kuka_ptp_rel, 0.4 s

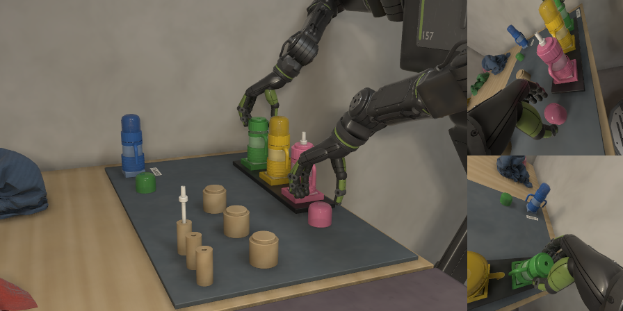R joints 60 95 -95 136 23 -66 101, 326 -414 142, 2 -2 -100, 81 -59 3, 52, tips 17 13 125, 22 80 125, 4 80 126, -12 73 122, -27 88 110. L joints 72 27 -111 114 -148 44 -129, 353 -30 72, 0 0 -100, -50 86 0, 62, tips 15 -8 124, 21 -85 126, 4 -85 126, -13 -86 122, -28 -88 109. Torso joints 457. Base. Camera 903 904 470, -34 -90 -28, -93 36 -1

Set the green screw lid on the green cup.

R: PTP_REL {A1 -5.21, A2 7.88, A3 3.75, A4 -5.40, A5 6.26, A6 30.58, A7 -32.24}
R: GRIP(65.2)
R: SET_thumb({thumb_x -1.4, thumb_y -5.3, thumb_z 0.1})
R: SET_index({index_x -0.8, index_y 5.0, index_z 0.1})
R: SET_middle({middle_x -0.1, middle_y 4.0, middle_z 0.1})
R: SET_ring({ring_x 0.0, ring_y 11.6, ring_z 0.1})
R: SET_little({little_x -0.1, little_y 0.8, little_z 0.0})
L: PTP_REL {A1 0.01, A2 0.02, A3 -0.01, A4 -0.04, A5 0.03, A6 -0.07, A7 -0.03}
L: GRIP(61.9)
